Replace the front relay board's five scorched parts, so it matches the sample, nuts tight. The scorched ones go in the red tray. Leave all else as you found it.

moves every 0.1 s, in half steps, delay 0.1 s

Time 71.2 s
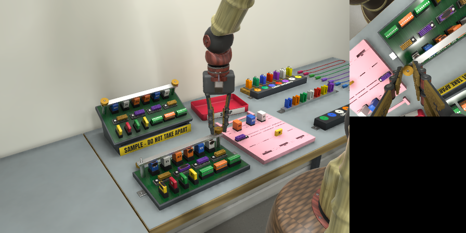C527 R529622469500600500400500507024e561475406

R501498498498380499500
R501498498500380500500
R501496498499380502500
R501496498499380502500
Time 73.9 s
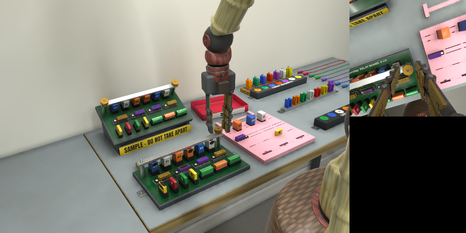C527 R528622469500600500597500523038e561475406

R503498500500566500500
R503498500500600500500
R503498500500612500500
R501496498501614498500
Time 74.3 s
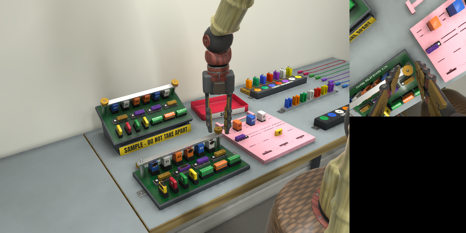C527 R528622469500600500599500485038e561475406

R501496498501614498500
R501496498501616498500
R503498500502616501500
R503498500502616501500
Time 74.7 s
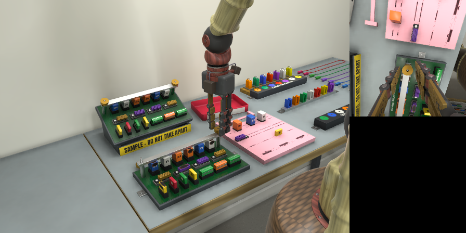C527 R528622469501600500559500419038e561475406

R503498500500614500500
R501496498500614500500
R501498498501614498500
R501496498501614498500
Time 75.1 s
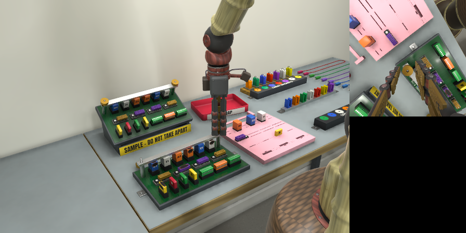C527 R528622469500600500484500401038e561475406

R501498498500614500500
R503496500500616500500
R503498500500616500500
R503498500500616500500
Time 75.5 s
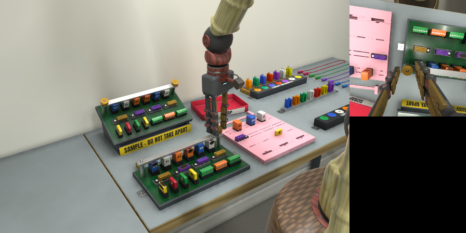C527 R528622469500600500418500443038e561475406

R501498498500614500500
R501496498501614498500
R501496498501614498500
R501496498501616498500
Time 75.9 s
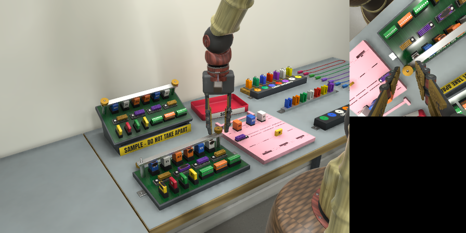C527 R528622469500600500402500518038e561475407

R504498498502616501500
R503498500502614501500
R504498498500614500500
R501496498500614500500
